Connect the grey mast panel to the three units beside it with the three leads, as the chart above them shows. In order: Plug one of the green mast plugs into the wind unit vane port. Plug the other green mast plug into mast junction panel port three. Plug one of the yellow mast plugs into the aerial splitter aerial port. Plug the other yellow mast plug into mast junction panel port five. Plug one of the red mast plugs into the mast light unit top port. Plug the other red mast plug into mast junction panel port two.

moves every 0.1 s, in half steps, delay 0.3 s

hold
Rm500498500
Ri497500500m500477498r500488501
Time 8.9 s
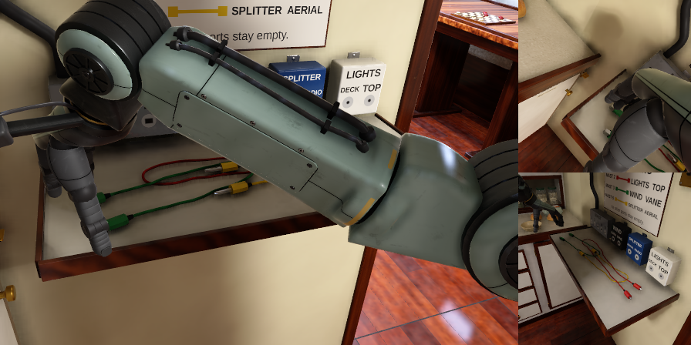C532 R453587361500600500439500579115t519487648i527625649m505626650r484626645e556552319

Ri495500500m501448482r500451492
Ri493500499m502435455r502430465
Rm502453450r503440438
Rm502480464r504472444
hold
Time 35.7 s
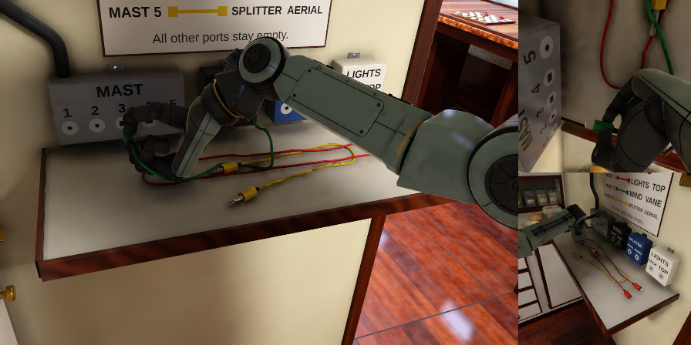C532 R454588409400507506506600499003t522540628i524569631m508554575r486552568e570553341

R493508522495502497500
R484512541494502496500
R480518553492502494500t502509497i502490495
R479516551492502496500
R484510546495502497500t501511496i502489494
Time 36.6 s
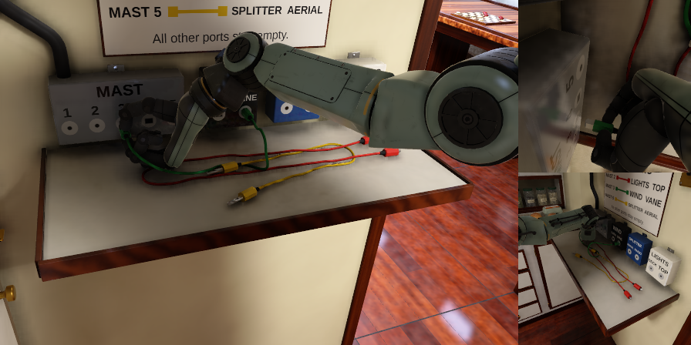C532 R449592424401510507509599491003t522540628i524569631m508554575r486552568e559540356

R497498505t502512494i501487493
Rt503514494i502486492
R497500503t503516493i503484491
Rt504517492i503483490r500500501
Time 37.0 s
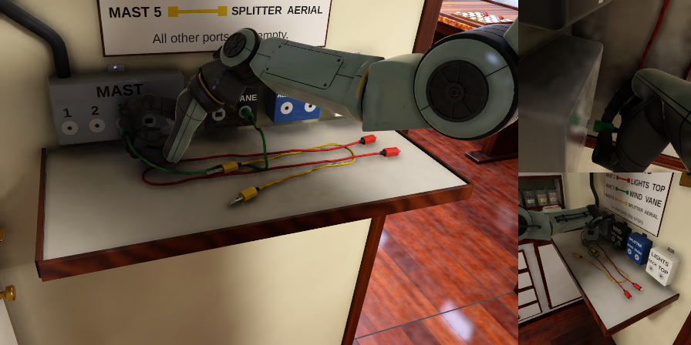C532 R449592425401511507510599491002t521540628i525569631m508554575r486552567e558538358

hold
hold
R497498503500506500500t504520490i503480488
R499498503501514497500t504521489i503480487
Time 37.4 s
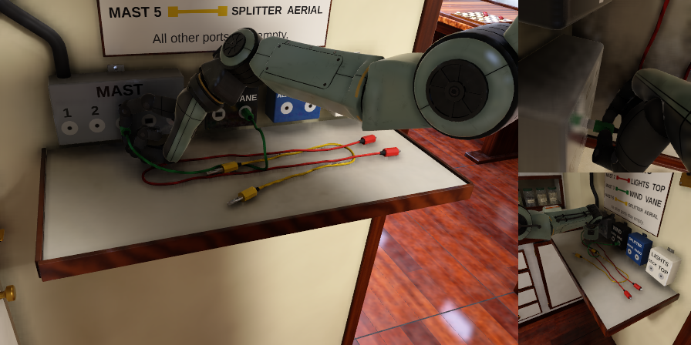C532 R448592425401511507510599491002t521540628i525569631m508554575r486552567e558538358

R498498501501520497500
R498498501501522497500i503479487
R499498503501516497500
R499500504500508500500
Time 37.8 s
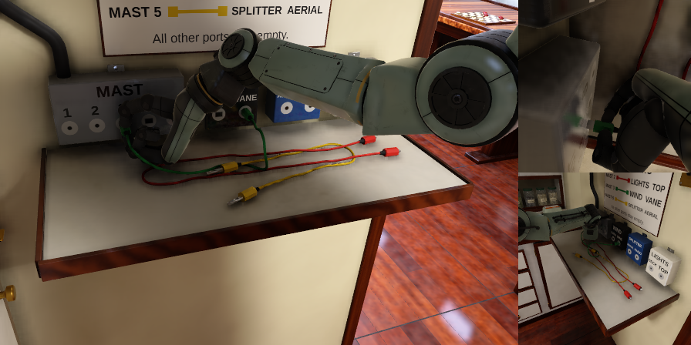C532 R448593425402512516511599490002t521541628i526569631m508554575r486552568e559541354

R500500506498496501500
R501500508498484501500
R499500511499484503500
R498500511
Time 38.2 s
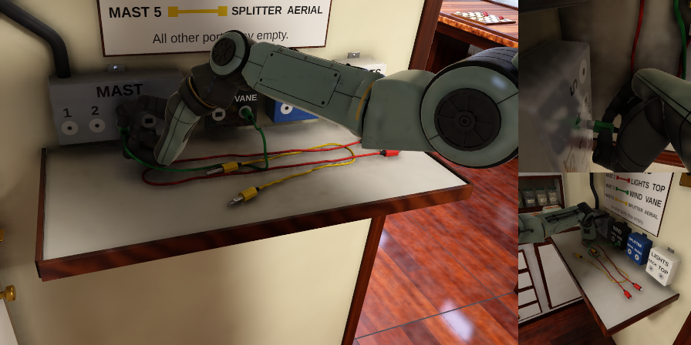C532 R448593425403513522511599490002t521541628i525568630m508554575r486552568e559542352

R496498512
R494498515
R491498518
R490498520
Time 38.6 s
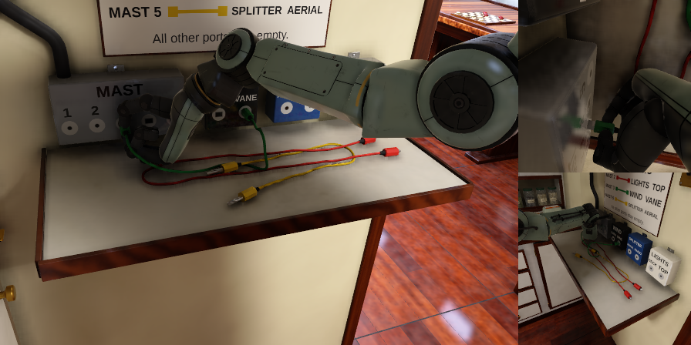C532 R448592426402512514510599489002t520541628i525569630m508554575r486552568e558540355

R489498523
R487498525
R488498527
R486496528
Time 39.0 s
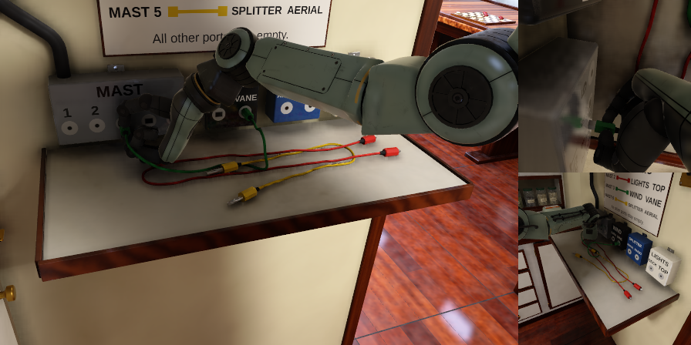C532 R448592426402512514511599489002t519541627i525569630m508554575r486552568e558539356

R486494528
R491492524
R494492521
hold
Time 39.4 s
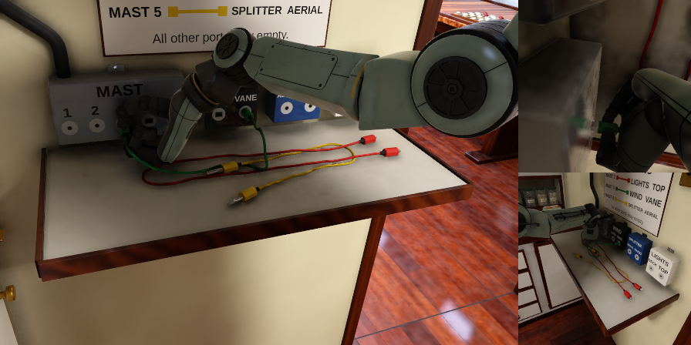C532 R447593428402512514511599489001t517542626i525569630m508554575r486552568e556537358

hold
hold
R494490521
R493488522
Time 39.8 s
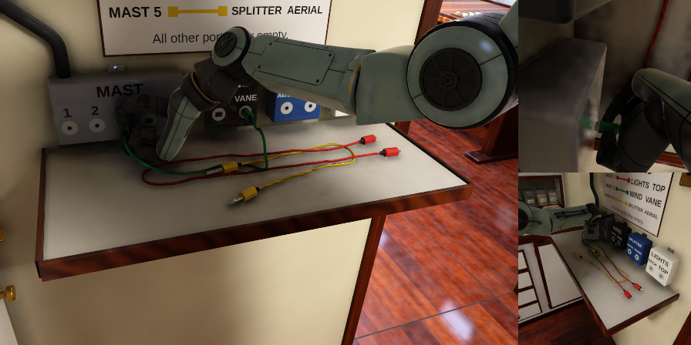C532 R447593428402512514511599489000t517542626i525569630m508554575r486552568e556536358

R493488522
hold
R494488521
R494488521
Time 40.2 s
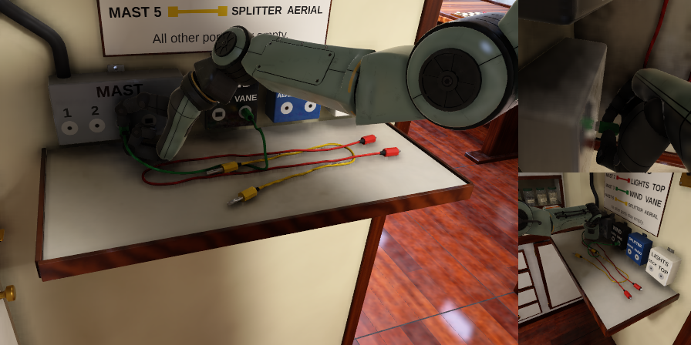C532 R447593428402513514511599489000t517542626i525569630m508554575r486552568e556536359

hold
hold
R497492510
R499494504
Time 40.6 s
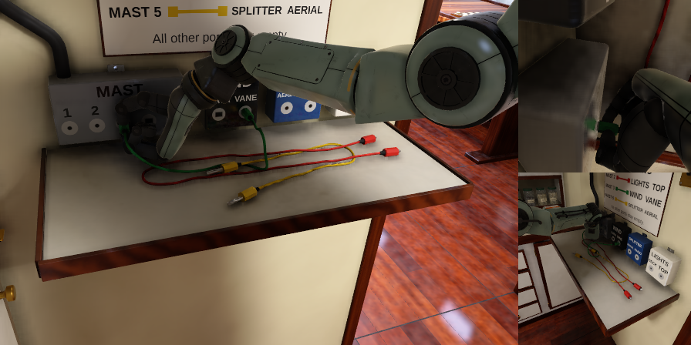C532 R447592429402512514511599489001t518542627i525569631m508554575r486552568e556536359

R500496500
R503496495
hold
R501498497
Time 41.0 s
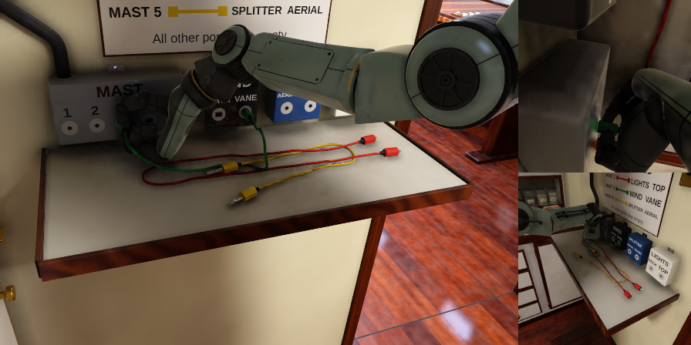C532 R447592429402512514511599489001t518542627i525569631m508554575r486552568e556537358

R501498496
hold
hold
R499498498t505515493i503486491m500499503r500499502
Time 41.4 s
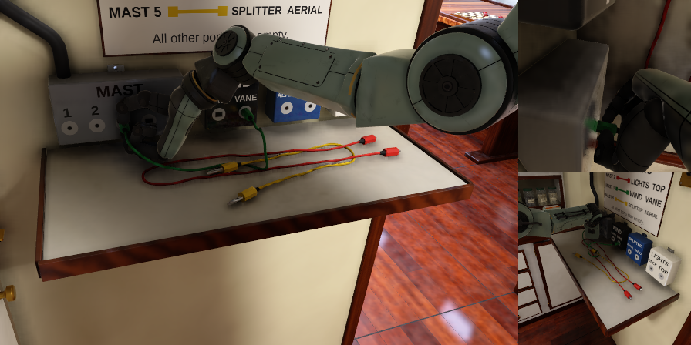C532 R447592429402512514511599490001t520541627i525569631m508554575r486552568e557537358

R500498500t503503499i500498497m500498509r500497508
R502494499t502495501i498507499m500499508r500498508
R503492501t501493501i495509499m500498510r500499507
R505496496t501492502i497508500m500500507r500499506
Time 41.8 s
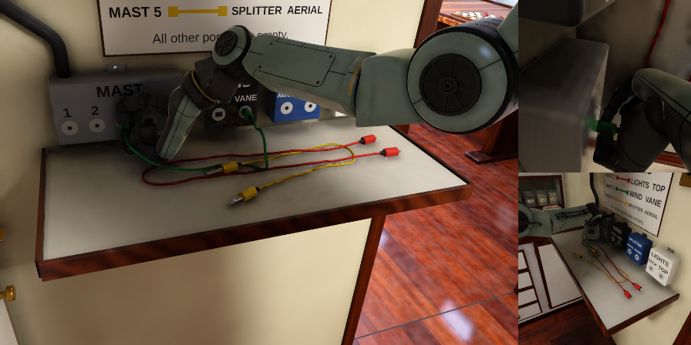C532 R447592428402512514511599489001t521541627i529569631m508553579r486551570e557537358

R510498492t500496501i497505500
R518496485t500499500i499501500
R523488482t500501500i500499500
R526478478i500498500
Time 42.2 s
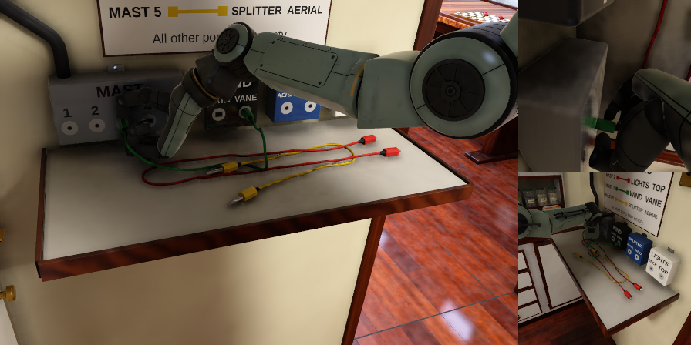C532 R448591428402512514511599490013t522534629i523579630m508552589r486548579e558539356

R528464478502498499500
R527460480506492498500
R524464483512488498500
R525480487518482496500
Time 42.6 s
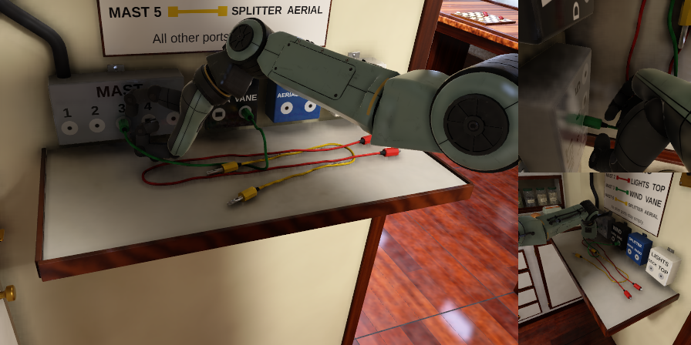C532 R455585423402513513512599491012t522535629i523578630m508552590r486548580e564546351

R527492491521478495500
R527498493523476494500
R527502493525474494500
R527504491525474494500
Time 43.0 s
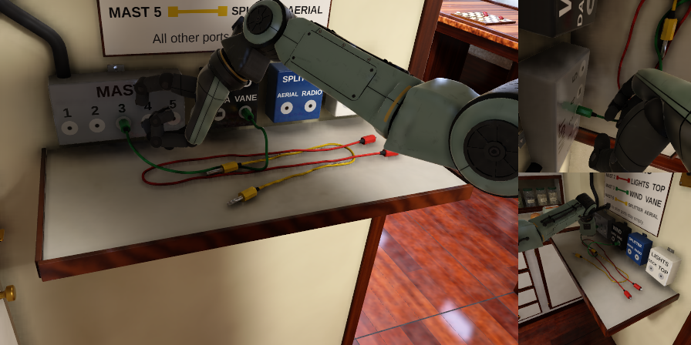C532 R460581420401516501516599507012t522535629i523578630m508552590r486548580e568549348

R527502491523474494500
R527500493523474494500
R527502493525476494500
R527502491525476494500
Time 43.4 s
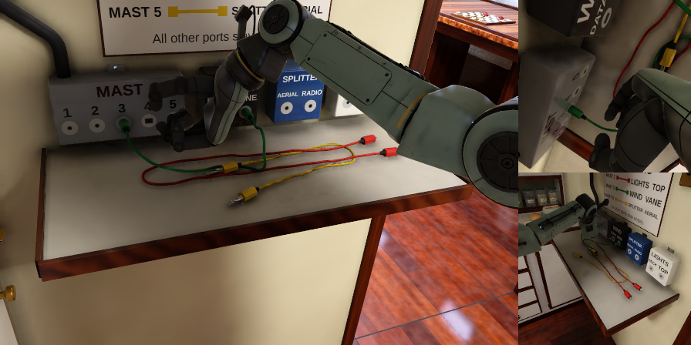C532 R466582417403521487517595526012t522535629i523578630m508552590r486548580e571551347

R525502492525476494500
R525500492525474494500
R527502491525474494500
R527502491523476494500
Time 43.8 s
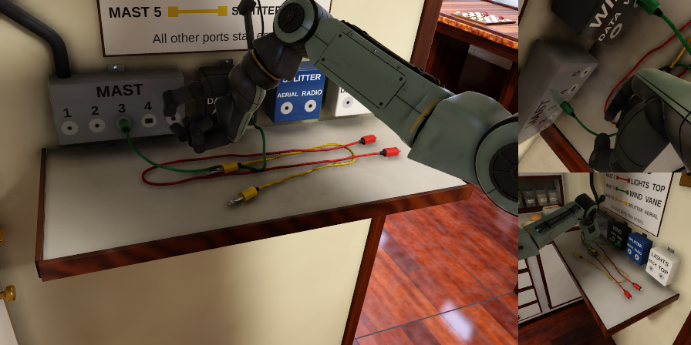C532 R472583415408530474515587547012t522535629i523578630m508552590r486548580e574553345

R524500490523476494500
R524502490525474494500
R524504490525474494500
R525504492525476492500
